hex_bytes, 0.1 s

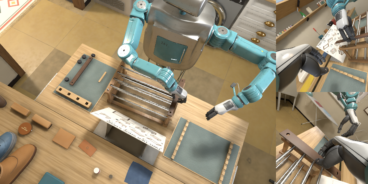R 276 1040 459, 0 100 1, 92 1 -40, 15, tips 16 31 124, 21 61 125, 4 62 124. L 434 988 342, -27 95 -13, 85 30 43, 20, tips 15 -29 124, 21 -64 125, 4 -64 125. Base. Camera 1271, 5 90 43, 100 -5 0

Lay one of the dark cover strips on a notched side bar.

807809847800800800FFB800800800800800800800800800800800800800800800CAC800800800800800800800800800800800800
